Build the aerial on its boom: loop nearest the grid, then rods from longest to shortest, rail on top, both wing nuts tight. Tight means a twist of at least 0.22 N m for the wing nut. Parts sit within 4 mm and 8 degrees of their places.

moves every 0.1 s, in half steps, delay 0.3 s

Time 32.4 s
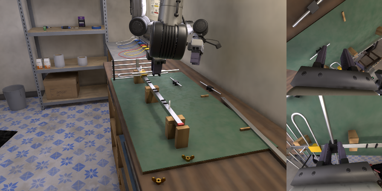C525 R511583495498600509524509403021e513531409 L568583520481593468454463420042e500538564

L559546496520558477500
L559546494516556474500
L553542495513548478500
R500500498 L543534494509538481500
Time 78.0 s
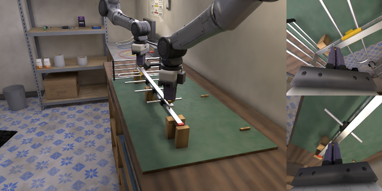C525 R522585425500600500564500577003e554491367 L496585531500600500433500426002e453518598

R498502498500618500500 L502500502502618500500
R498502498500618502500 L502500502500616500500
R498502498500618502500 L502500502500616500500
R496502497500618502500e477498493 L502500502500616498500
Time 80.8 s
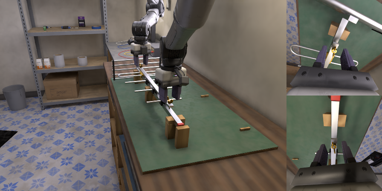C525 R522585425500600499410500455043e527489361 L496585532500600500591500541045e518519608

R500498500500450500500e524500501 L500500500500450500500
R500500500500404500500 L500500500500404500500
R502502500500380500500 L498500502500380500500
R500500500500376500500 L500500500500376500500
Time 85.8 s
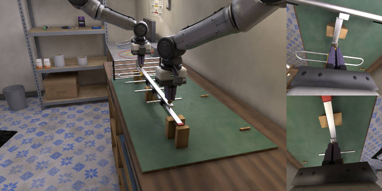C525 R522585425501600500400501495003e570493376 L496585532500600500600500502002e423504540

R498500500500626500500 L502500500498626500500
R498500500500626500500 L502500500500626500500
R496500499500626500500e468496483 L502500500500626500500e563528610
R496500499500626500500 L502500500500626500500
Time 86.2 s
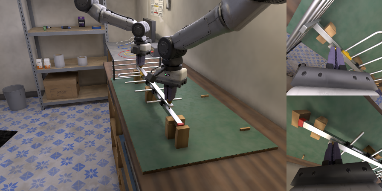C525 R523585425500600500433500574003e560491370 L496585532500600500564500423002e429511568

R496500499500626500500 L502500500500626500500
R496500499500626500500 L502500498500626500500
R496500501500626500500 L502500498500626500500
R498500502500626500500 L502500498500626500500
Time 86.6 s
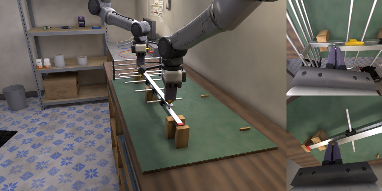C525 R523585425500600500517500599003e553490366 L496585532500600500479500402002e442516588

R498500502500626500500 L502500498500626500500
R498500502500626498500e473500492 L502500498500626500500
R498500502500626498500 L502500498500626500500
R498500502500626500500 L502500498500626500500
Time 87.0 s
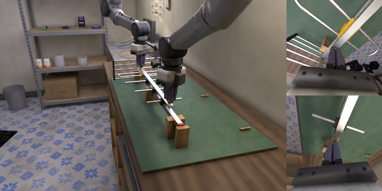C525 R523585425500600500587500548003e546490364 L496585532500600500411500455002e456519600

R498500502500626500500 L502500498500626500500e581506530
R498500502500626500500 L502500498500626500500
R500500502502626500500 L502500498500626500500
R500500502502626500500 L502500498500626498500
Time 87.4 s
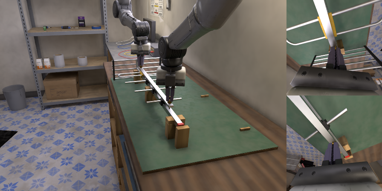C525 R522585425500600500593499462003e540489362 L496585532500600500409500541002e472520607

R500500502500626500500e470500496 L502500498500626498500
R500500502500624500500 L502500498500626500500
R500500502500624500500 L502500498500628500500
R500500500500624498500 L500500498498626500500
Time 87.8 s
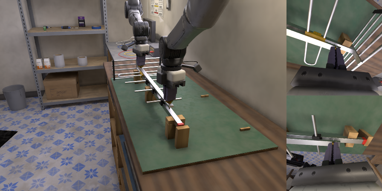C525 R522585425500600500528500404003e534489361 L496585532500600500475500597002e488521611

R500500500500626498500e458498498 L500500498498626500500
R500500500500626498500 L500500498500626500500
R500500500500606498500 L502500498500608500500
R500500500500560498500 L502500500500562500500
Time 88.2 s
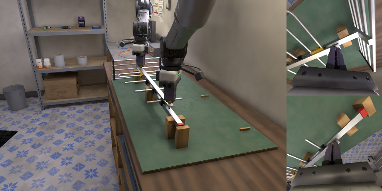C525 R522585425500600500442499418003e525489361 L496585532500600500560500580002e506520611

R500500498500520500500
hold
hold
R498500498500500500540 L500500500500502500540
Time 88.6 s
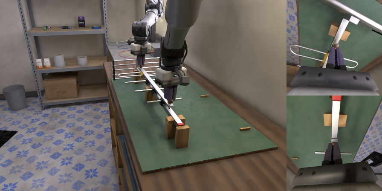C525 R522585425500600500410500456003e519488361 L496585532500600500591500541002e517519608

R498500498500500500540 L502500500500502500540
R498500498498500500540 L502500500500500500540
R500500500500498500537 L500500500500500500537
hold
R502500500500500500500
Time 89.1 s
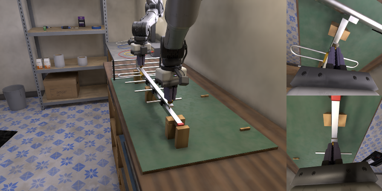C525 R522585425500600500410500456012e519488361 L497585532500600500591500541012e517519608

R500500500
hold
R500500500500482500500 L500498498500480500500
R500500500500436500500 L500498498500434500500
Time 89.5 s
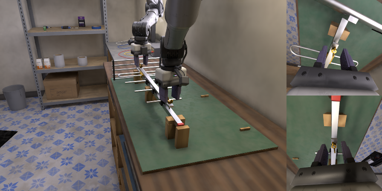C525 R522585425500600500410500456045e519488361 L496585532500600500591500541044e517519608

R500500500500394500500 L498500500500396500500
R500500500500376500500e554502502 L498502502500378500500
R500500500500376502500 L500500500500374498500
R502500500500376502500 L500500500500374498500
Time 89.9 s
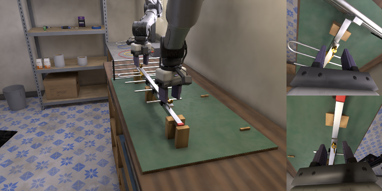C525 R522585425500600500427500432045e524488361 L497585532500600500575500566044e508520610

R500500500500376500500 L500500500500376500500
R500500500500374500500 L500500500500376500500
R500500500500374500500 L500500500500376498500
R500500500500376500500e537504507 L500500500500376498500
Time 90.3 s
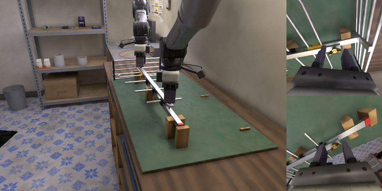C525 R522585425500600500508500400045e533489361 L496585532500600500495500600044e489521611

R498500500500376500500 L500500500500376498500
R500500500498376500500 L502500500500376498500
R500500500498376500500 L498500500498376500500e433492474
R500500500500376500500 L498500500500376500500
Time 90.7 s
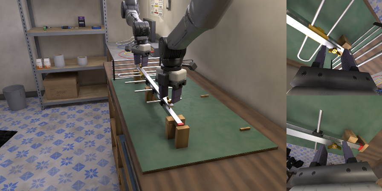C525 R522585425500600500583500444045e540489362 L496585532500600500419500559044e473521608

R502500500500376500500 L502500500500376500500
R500500498500374502500e535504511 L500500498500376500500
R500500500500376502500 L500500500500378498500
R502500502500376500500 L500500500500376498500
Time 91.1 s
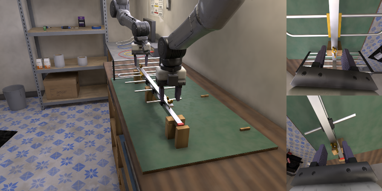C525 R522585425500600500595500530045e546490364 L497585532500600500404500473044e458519601

R498500500500376500500 L498500500500376500500
R498500500500376500500 L498500500500376500500
R500500500500376500500e536504517 L502500500500376500500e435480418
R500500500500376500500 L500500500500376500500
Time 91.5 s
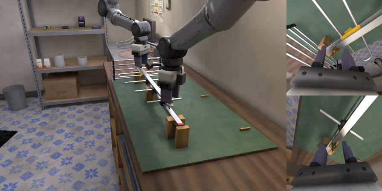C525 R522585425500600500536500593045e552491366 L496585532500600500461500408044e443516589

R502500500500376500500 L500500500500376500500
R500500500500376500500 L498500500500376500500e450470386
R500500500500374500500 L500498498500376500500
R502500500500376500500e548508533 L502498500502378498500e472466369
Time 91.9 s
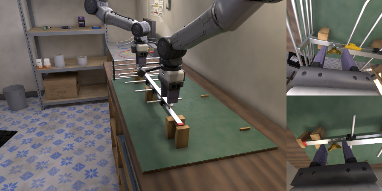C525 R522585425500600500450500587045e560492370 L497585532500600500547500412044e430511570

R500500500500376500500 L500500498502376498500
R500500500500376500500 L500500498500376500500e498464358
R500500500498394500500 L500500500500394500500
R502500500498440500500 L502498500502440500500
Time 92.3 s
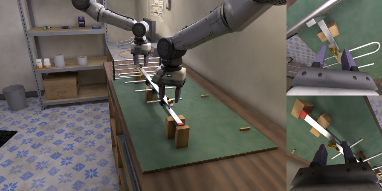C525 R522585425500600500401500515045e569493376 L496585532500600500598500481044e423504543

hold
R498500500500498502500 L500500500
hold
hold
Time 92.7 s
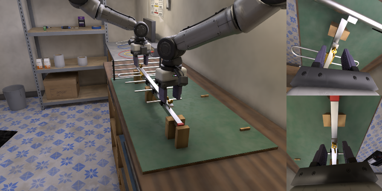C525 R522585425501600500410500456045e575495381 L496585532500600500591500541044e425500526

R500500500500502500460 L502500498500500500460
R500500500500500500460 L500500500500500500460
R500500500500500500460 L500500500498500500460
hold
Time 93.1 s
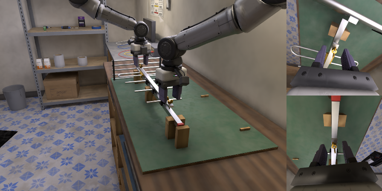C525 R522585425500600500410500456045e575495381 L496585532500600500591500541044e425500526

L500500500500500500461
R500500500500500500464
hold
hold
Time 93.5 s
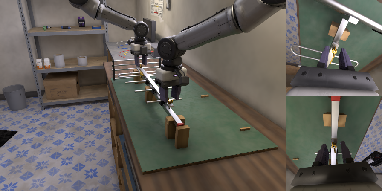C525 R522585425500600500410500456027e575495381 L496585532500600500591500541020e425500527

hold
hold
R498500500500518500500 L500500500500518500500
R498500500500564500500 L502500500500564500500e488520581
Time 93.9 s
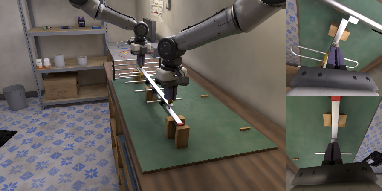C525 R522585425500600500410500456003e575495381 L496585532500600500591500541003e425500526

R498500500500606500500 L502500500500606498500
R498500500500624500500 L502500498500624498500
R498500500500626500500 L502500498500626500500e518540642
R498500500500624500500 L502500498500624500500
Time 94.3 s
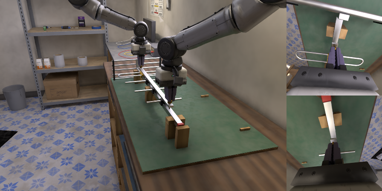C525 R522585425500600500400500494003e570493377 L496585532500600500600500502002e423504540

R498500500500626500500 L502500498500626500500
R498500500500626500500 L502500498500626500500
R498500500500626500500e468496483 L502500498500626500500e563528612
R498500500500626500500 L500500498498626500500
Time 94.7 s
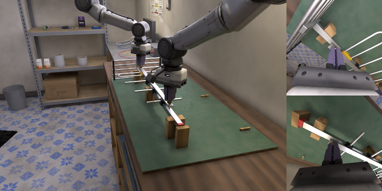C525 R522585425500600500433500574003e560492370 L496585532500600501564500423002e429511568

R498500500500626500500 L500500500498626500500
R498500500500626498500 L500500500500626500500
R498500502500626498500 L502500500500626500500
R498500502500626500500 L502500500500626500500
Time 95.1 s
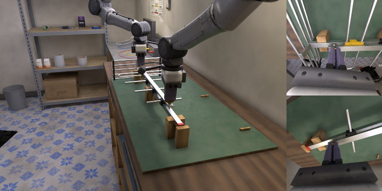C525 R523585425500600500517500599003e553491366 L496585532500600500479500402002e442516588

R498500502500626500500e473498492 L502500500502624500500
R498500502500624500500 L502500500502624500500
R498500502500626500500 L502500500500626500500
R498500502500626500500 L502500500500626500500
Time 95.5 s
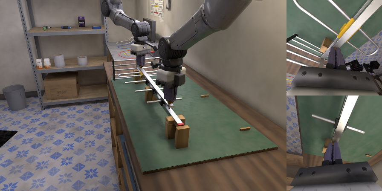C525 R522585425500600500588500548003e547490364 L496585532500600500411500455002e457519600

R498500502500624500500 L502500500500626500500
R498500502500624500500e473500494 L502500500500626498500
R498500502500626500500 L502500500500624498500
R500500502500626500500 L502500500500624500500e585504516
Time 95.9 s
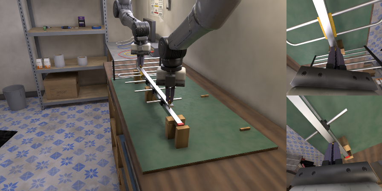C525 R522585425500600500592500462003e540489362 L496585532500600500409500542002e472520607

R500500502502626500500 L502500498500626500500
R500500502502624500500 L502500498500626500500
R500500500500624500500 L502500498500624498500
R500500500500624500500e462498497 L502500498500626500500
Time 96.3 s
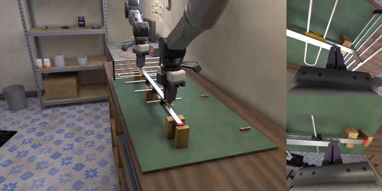C525 R522585425500600500527500404003e533489361 L496585532500600500476500597002e489521611

R500500500500626500500 L502500498500626500500
R500500500500626498500 L502500498498626500500
R498500500500606498500e455498502 L502500498498606500500
R498500500500560500500 L502500498500560500500
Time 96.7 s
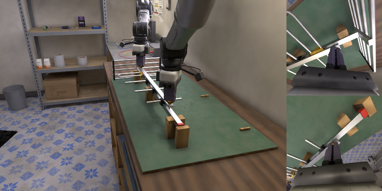C525 R522585425500600500442499418003e525489361 L496585532500600501561500579002e507520610

R498500500500520500500 L502500498500520500500
hold
hold
R498500500500498500540 L502500498500500500540
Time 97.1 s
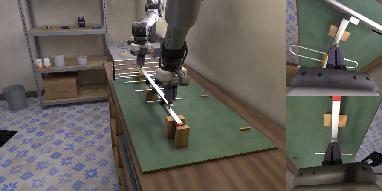C525 R522585425500600500410500456003e519488361 L496585532500600500591500541002e518519608

R498500500500498500540 L502500498500500500540
R498500500500500500540 L502500498500500500540
R498500500500500502540 L502500498500500498540
R498500500500498502540 L498500498500500500534
R502500500500498500533 L498500500
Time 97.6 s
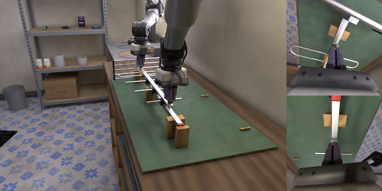C525 R522585425501600500410501456003e519488361 L497585532500600500591500541011e518519608

hold
hold
hold
hold
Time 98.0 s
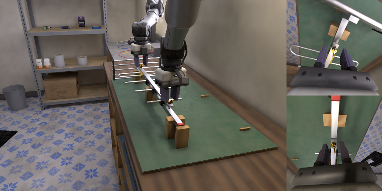C525 R522585425500600500411500455039e519488361 L496585532500600500591500541045e518519608

R500500500500482500500 L500498500500480500500
R500500500500436500500 L500498498500436500500
R500500500500396500500 L498500500500396500500
R500500498498378500500 L498502502500378500500
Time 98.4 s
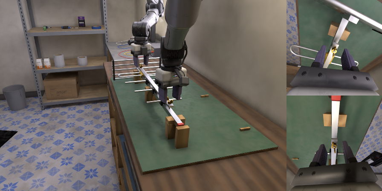C525 R522585425500600500413500452045e520488361 L497585532500600500589500545045e517519608

R500500500500374500500e550502501 L500500502500374498500
R500500500500374500500 L500500500500376498500
R500500500500376500500 L500500500500376500500
R498500500500376500500 L500500500500376500500
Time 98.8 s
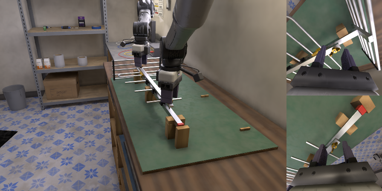C525 R522585425500600500475500403045e529489361 L496585532500600500529500596045e499521611

R500500500500374500500 L500500500500374500500
R500500500498376502500 L500500498500376498500
R500500500498376502500e537504507 L500500500500376498500
R500500500500376500500 L500500502500376500500
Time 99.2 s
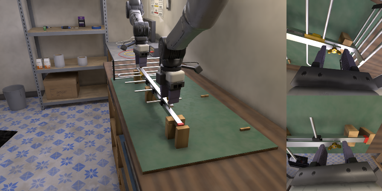C525 R522585425501600500560500420045e536489362 L496585532499600500443500582045e482521610

R502500500500376500500 L500500500500376500500
R500500500500376500500 L500500498500376500500
R500500500500376500500 L500500500500376498500
R500500500500374500500e535502511 L500500500500376498500e433490460
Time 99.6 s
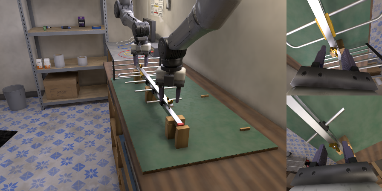C525 R522585425500600500600500497045e543490363 L497585532500600500400500507045e466520605

R500500500500374500500 L500500500500376500500
R502500500500376500500 L502500500500376500500
R500500498498376500500 L500500500500376500500
R498500500498376500500 L498500498500376500500
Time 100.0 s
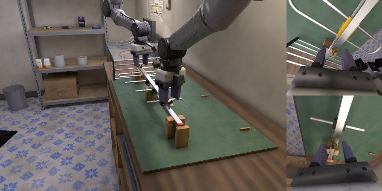C525 R522585425500600500564500577045e550490365 L497585532500600500432500426045e451518596

R500500502500376500500 L500500500500376500500
R500500502500376502500e540506520 L500500500500376500500
R500500500500376502500 L500500500500376498500
R502500500500376500500 L500500500502376498500e449472388
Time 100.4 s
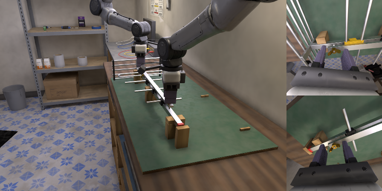C525 R522585425500600500481500598045e555491368 L497585532500600500516500401045e436514581

R500500500500376500500 L498500498500376500500
R500500500500376500500 L500498498500378500500
R500498500500376500500e551508538 L500498500500376500500e483464362
R500498498500374500500 L500500500502376500500
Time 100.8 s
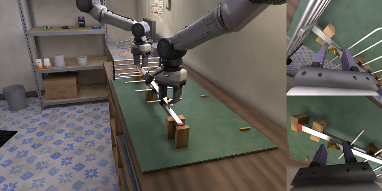C525 R522585425500600500411500547045e564493372 L496585532500600500587500450045e425508558

R502500500500394500500 L502500500502394500500
R500502500498440500500 L500500498500442500500e510482433
L500500500500482498500
hold
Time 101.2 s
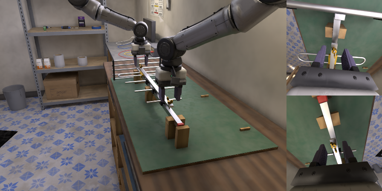C525 R522585425500600500407501464045e574494380 L496585532500600500594500533045e424501530

hold
hold
R500500500500500502460 L502498500500500500460
R500500500500500502460 L500498500500500500460
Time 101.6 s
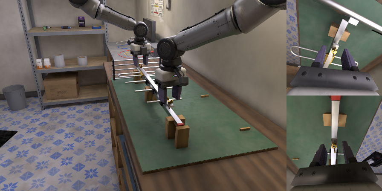C525 R522585425501600499410500456045e575495382 L496585532500600500591500541045e424500527

R500498500500500500460 L500500498500500500460
hold
R500500500500500500461 L500500500500500500463
hold
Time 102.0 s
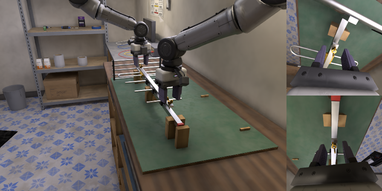C525 R522585425500600499410500456039e576495382 L496585532500600500591500541037e424500527

hold
hold
hold
hold
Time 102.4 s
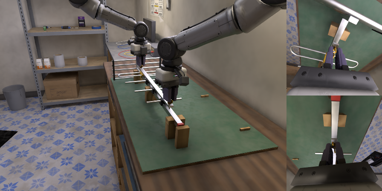C525 R522585425500600499410500456004e576495382 L496585532500600500591500541003e424500527

R498500500500504500500 L500500500500504500500
R498500500500540500500 L502500500500540500500
R498500500500588500500 L502500500500588500500e491530604
R498500500500618500500 L502500498500618500500
R498500500500624500500 L502500498500624500500e512538645
